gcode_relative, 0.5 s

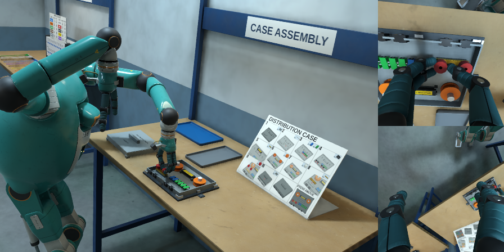R 298 -400 382, 1 0 -100, 0 100 0, 126, tips 0 -75 146, 12 74 147, -12 74 147. L 486 -50 49, 0 0 -100, -62 79 0, 18, tips 0 19 146, 12 -16 146, -12 -16 147. Base. Camera 488 -1497 780, 5 94 -34, 100 -2 9

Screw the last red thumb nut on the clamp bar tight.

T2 G91 G1 X-0.8 Y-0.6 Z0.7 A0.0 B0.0 C35.3 S27.2
T2 M100 (thumb) 0.0 5.2 0.5
T2 M100 (index) 0.0 -4.9 0.3
T2 M100 (middle) 0.0 -5.2 0.4
